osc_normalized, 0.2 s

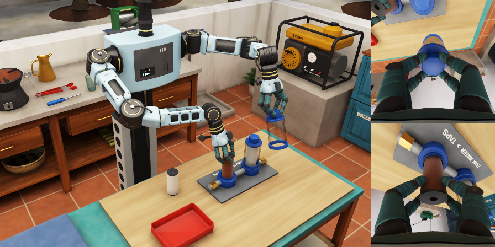R 521 100 151, 30 22 -93, -60 80 0, 24, tips 20 -19 128, 19 22 130, -19 23 131, -19 -21 130. L 600 253 363, 33 1 -95, 14 99 6, 18, tips 20 16 130, 19 -18 130, -19 -17 130, -19 17 130. Base. Camera 1387 -754 1065, -69 50 -53, 58 81 1

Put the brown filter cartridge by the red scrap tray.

[0.000, 0.001, 0.005, 0.000, 0.000, 0.000, 0.84, -0.003, -0.006, 0.013, 0.000, 0.000, 0.000, 0.000, 0.000, 0.000, 0.000, 0.000, 0.000, 0.000, 0.000, 0.000, 0.000, 0.000, 0.000, 0.94, -0.008, 0.004, 0.005, 0.000, 0.000, 0.000, 0.006, 0.000, -0.003, 0.000, 0.000, 0.000, 0.000, 0.000, 0.000]
